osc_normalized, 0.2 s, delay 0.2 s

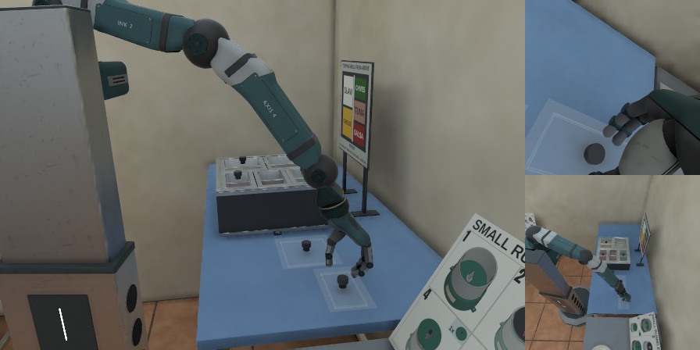R -36 -614 845, 5 27 -96, -17 -95 -28, 44, tips 15 17 125, 24 76 125, 6 77 125. Base. Camera -856 -492 1326, 95 6 -30, 6 -100 -4

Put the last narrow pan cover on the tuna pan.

[-0.003, -0.007, -0.083, 0.000, 0.000, 0.000, 0.08, 0.000, 0.000, 0.000, 0.000, 0.000, 0.000, 0.000, 0.000, 0.000, 0.000, 0.000, 0.000]
